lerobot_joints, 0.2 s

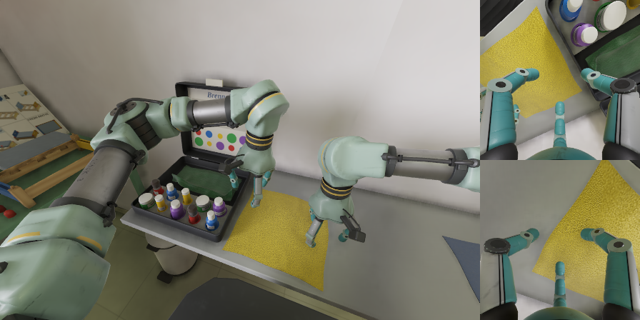R joints 103 22 -103 108 130 -101 27, 445 -79 35, -1 -9 -100, 4 100 -9, 74, tips 0 -45 147, 39 23 147, -39 23 147. L joints 98 29 -81 107 -129 132 119, 455 125 114, 0 8 -100, 4 100 8, 74, tips 0 45 146, 39 -23 146, -39 -23 147. Torso joints 245. Base. Head 20 36. Camera 108 30 476, 76 28 -59, 34 -94 0
{"right_j1.pos": 103.0, "right_j2.pos": 22.3, "right_j3.pos": -102.9, "right_j4.pos": 108.1, "right_j5.pos": 129.9, "right_j6.pos": -100.9, "right_j7.pos": 27.0, "right_grip.pos": 52, "right_thumb_x.pos": 0.0, "right_thumb_y.pos": -45.4, "right_thumb_z.pos": 146.6, "right_index_x.pos": 39.1, "right_index_y.pos": 22.5, "right_index_z.pos": 146.7, "right_middle_x.pos": -39.0, "right_middle_y.pos": 22.5, "right_middle_z.pos": 146.5, "left_j1.pos": 97.5, "left_j2.pos": 29.2, "left_j3.pos": -81.1, "left_j4.pos": 107.3, "left_j5.pos": -129.4, "left_j6.pos": 131.7, "left_j7.pos": 118.8, "left_grip.pos": 52, "left_thumb_x.pos": 0.0, "left_thumb_y.pos": 45.4, "left_thumb_z.pos": 146.3, "left_index_x.pos": 39.1, "left_index_y.pos": -22.7, "left_index_z.pos": 146.4, "left_middle_x.pos": -39.0, "left_middle_y.pos": -22.6, "left_middle_z.pos": 146.8, "t1.pos": 245.1, "forward.pos": 0.0, "left.pos": 0.0, "turn_left.pos": 0.0, "pan.pos": 20.0, "tilt.pos": 36.1}

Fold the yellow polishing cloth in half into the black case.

{"right_j1.pos": 102.0, "right_j2.pos": 22.3, "right_j3.pos": -103.2, "right_j4.pos": 108.4, "right_j5.pos": 128.6, "right_j6.pos": -100.4, "right_j7.pos": 27.1, "right_grip.pos": 53, "right_thumb_x.pos": 0.0, "right_thumb_y.pos": -45.5, "right_thumb_z.pos": 146.5, "right_index_x.pos": 39.4, "right_index_y.pos": 22.7, "right_index_z.pos": 146.7, "right_middle_x.pos": -39.2, "right_middle_y.pos": 22.7, "right_middle_z.pos": 146.5, "left_j1.pos": 97.3, "left_j2.pos": 29.3, "left_j3.pos": -81.0, "left_j4.pos": 107.8, "left_j5.pos": -129.4, "left_j6.pos": 131.7, "left_j7.pos": 119.2, "left_grip.pos": 53, "left_thumb_x.pos": 0.0, "left_thumb_y.pos": 45.6, "left_thumb_z.pos": 146.3, "left_index_x.pos": 39.4, "left_index_y.pos": -22.9, "left_index_z.pos": 146.4, "left_middle_x.pos": -39.2, "left_middle_y.pos": -22.8, "left_middle_z.pos": 146.8, "t1.pos": 245.1, "forward.pos": 0.0, "left.pos": -0.1, "turn_left.pos": 0.0, "pan.pos": 20.0, "tilt.pos": 36.1}
